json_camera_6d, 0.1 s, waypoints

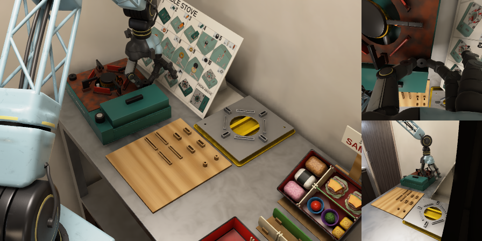R -121 -138 1439, 0 74 67, 83 -37 41, 21, tips 0 -23 176, 30 103 173, 0 21 177, -30 99 174. Camera 969, 1 -74 -68
{"arm": {"position": [-0.121, -0.138, 1.439], "rotation": [-0.554, -0.557, 0.618, 0.832, -0.371, 0.412], "gripper": 0.021, "thumb": [0.000, -0.023, 0.176], "index": [0.030, 0.103, 0.173], "middle": [0.000, 0.021, 0.177], "ring": [-0.030, 0.099, 0.174]}}

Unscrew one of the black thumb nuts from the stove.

{"arm": {"position": [-0.121, -0.138, 1.439], "rotation": [-0.732, -0.457, 0.505, 0.681, -0.490, 0.544], "gripper": 0.006, "thumb": [0.000, -0.016, 0.173], "index": [0.030, 0.100, 0.174], "middle": [0.000, 0.011, 0.174], "ring": [-0.030, 0.096, 0.175]}}
